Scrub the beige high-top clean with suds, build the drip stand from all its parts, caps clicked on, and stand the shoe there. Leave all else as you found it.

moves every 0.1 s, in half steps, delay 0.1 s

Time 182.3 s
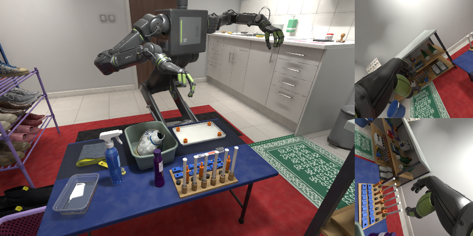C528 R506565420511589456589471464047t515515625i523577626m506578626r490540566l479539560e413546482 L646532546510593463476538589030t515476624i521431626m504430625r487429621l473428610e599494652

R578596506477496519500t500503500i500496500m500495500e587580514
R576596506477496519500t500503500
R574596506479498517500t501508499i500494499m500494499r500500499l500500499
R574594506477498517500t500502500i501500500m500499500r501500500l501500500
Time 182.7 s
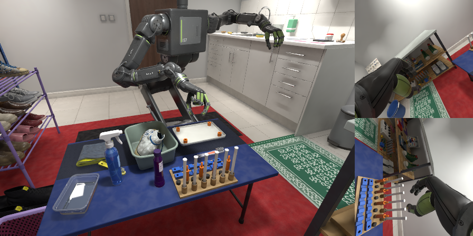C528 R524588420499580440593479471030t515523625i523568626m506569626r490540566l479539560e436567487 L646532546510593463476538589030t515476624i521431626m504430625r487429621l473428610e599493652

R574596506477498519500i500501500r500500501
R574596506477498519500
R574596504477498519500i500501500
R572598504479498519500
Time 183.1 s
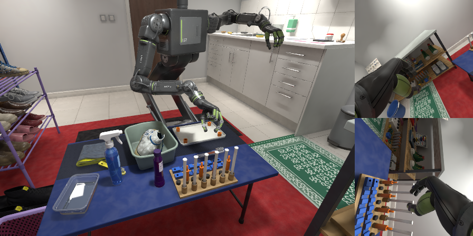C528 R540608420489568428596488475028t515525624i523568625m506569625r490540567l479539560e457577495 L646532546510593463476538589030t515476624i521431626m504430625r487429621l473428610e599493652

R572596504479498517500r500500499e594510507
R570592505479496517500e589494484
R564586503481496515500e597486483
R544560504487498511500e576488492
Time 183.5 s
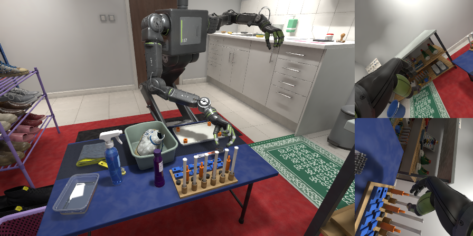C528 R556627420482554418597498477029t515525625i524569625m506569626r490540566l479539560e477577496 L646532546510593463476538589030t515476624i521431626m504430625r487429621l473428610e599493652

R518526505
hold
hold
hold
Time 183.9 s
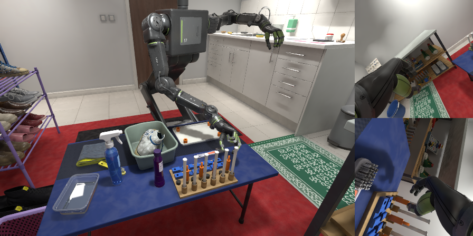C528 R560632420481550415598500478029t515525625i524569625m506569626r490540566l479539560e482577495 L646532546510593463476538589030t515476624i521431626m504430625r487429621l473428610e599494652

hold
R497510480500498500500
R494518458
R492520452500498500500
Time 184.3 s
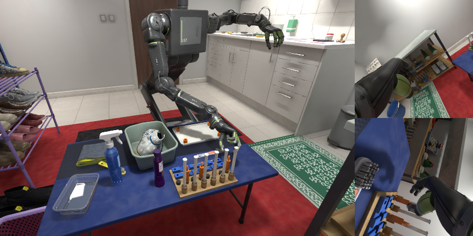C528 R559633418482550415598500479029t515525625i524569625m506569626r490540566l479539560e482576494 L646532546510593463476538589030t515476624i521431626m504430625r487429621l473428610e599494652

R492520462
R493518472
R495514480
R497510486
